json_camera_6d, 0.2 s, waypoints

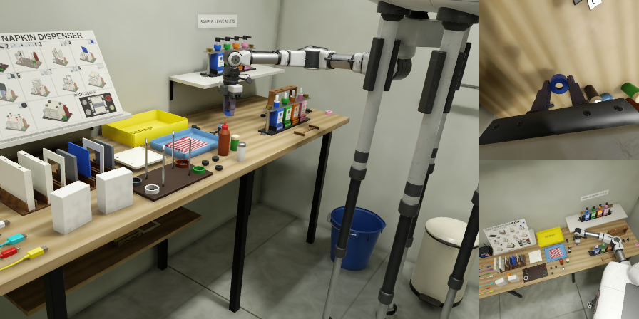R -46 -203 1800, -8 93 37, 61 34 -72, 32. Base. Camera 581, 8 -92 -38
{"arm": {"position": [-0.046, -0.203, 1.800], "rotation": [0.788, -0.167, 0.592, 0.611, 0.335, -0.718], "gripper": 0.032}, "base": [0.000, 0.000, 0.000]}

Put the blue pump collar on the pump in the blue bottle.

{"arm": {"position": [-0.020, -0.237, 1.794], "rotation": [0.589, -0.255, 0.767, 0.804, 0.274, -0.527], "gripper": 0.022}, "base": [0.000, 0.000, 0.000]}
